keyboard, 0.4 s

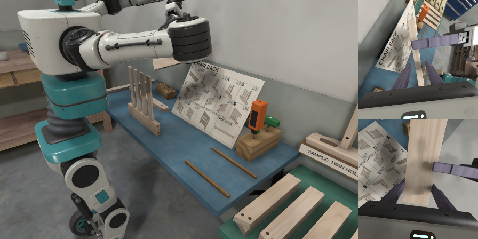R 75 212 1020, 36 44 82, -16 -84 52, 88. L 6 204 1061, 15 84 -52, -36 -45 -82, 50. Base. Camera 563, 0 49 87, 100 -1 0

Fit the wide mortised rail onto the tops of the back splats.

R> x10 L> d8 f41 s25
